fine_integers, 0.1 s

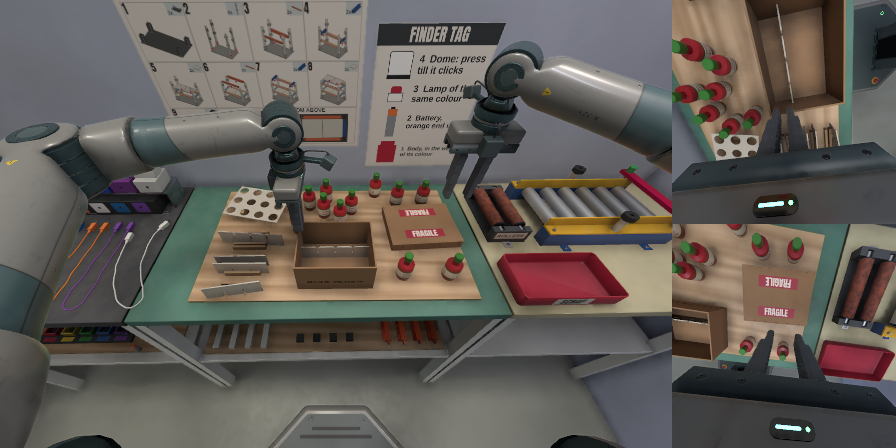R 599 -288 211, 0 0 -100, 1 -100 0, 38. L 572 94 130, 0 0 -100, -100 3 0, 12. Base. Head 0 48. Camera 135 -1 614, 67 0 -74, 0 -100 0
59939,-28844,21141,-31403,-195,3,3752,57198,9441,13030,21922,-22483,87,1168,0,0,0,-2,8335

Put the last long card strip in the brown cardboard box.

59938,-28846,21141,-31415,-193,5,3752,58609,16186,13076,21658,-22818,-27,1168,1,0,3,0,8335
